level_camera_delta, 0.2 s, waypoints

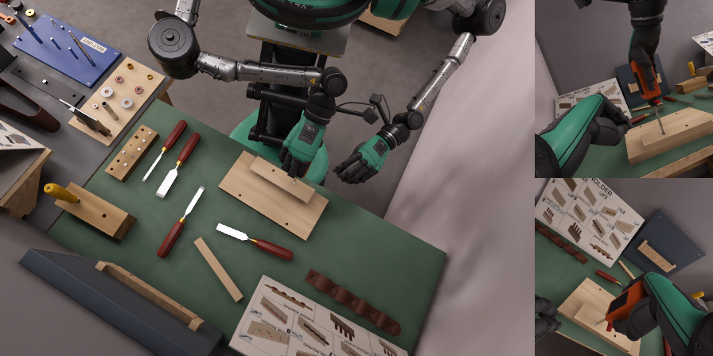R 114 726 285, -2 99 -10, -48 -10 -87, 36, tips 12 16 124, 19 66 125, 5 67 125, -13 64 122, -28 61 109. L 221 787 299, -65 69 -30, 38 64 67, 0, tips 13 -49 121, 22 -49 125, 3 -49 124, -13 -51 122, -28 -53 110. Base. Camera 1732, 3 94 33, 100 -4 0

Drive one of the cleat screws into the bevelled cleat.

R498517501501501500485t507541486i501476491m500486495r501494499l500500500 L500501498500500500500t507469480i496521488m501510494r500499500l500500500
